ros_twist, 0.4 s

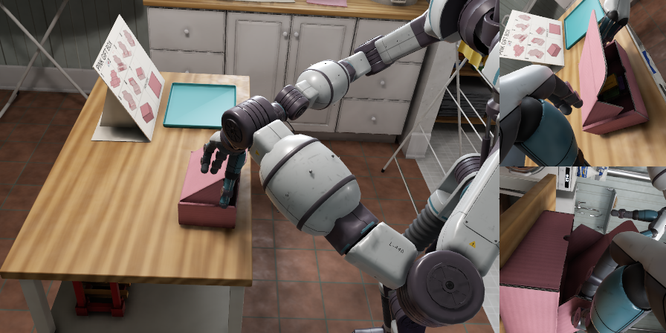R 651 -102 950, 92 13 -37, -5 97 22, 0, tips 20 40 152, 29 56 153, 5 61 154. L 669 169 1043, 22 12 -97, -27 96 6, 113, tips 21 9 153, 30 -125 155, 6 -125 154. Base. Camera 647 1052 1772, -4 -79 -61, -100 1 6

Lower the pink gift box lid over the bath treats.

right_twist: {linear: {x: 0.000, y: 0.000, z: 0.000}, angular: {x: 0.00, y: 0.00, z: 0.00}}
right_gripper: {position: 0.000}
right_thumb: {thumb_x: 0.000, thumb_y: 0.000, thumb_z: 0.000}
right_index: {index_x: 0.000, index_y: 0.000, index_z: 0.000}
right_middle: {middle_x: 0.000, middle_y: 0.000, middle_z: 0.000}
left_twist: {linear: {x: 0.074, y: -0.094, z: -0.042}, angular: {x: 0.26, y: 0.45, z: 0.38}}
left_gripper: {position: 0.114}
left_thumb: {thumb_x: 0.000, thumb_y: 0.000, thumb_z: 0.000}
left_index: {index_x: 0.000, index_y: 0.000, index_z: 0.000}
left_middle: {middle_x: 0.000, middle_y: 0.000, middle_z: 0.000}
cmd_vel: {linear: {x: 0.000, y: 0.000}, angular: {z: 0.000}}
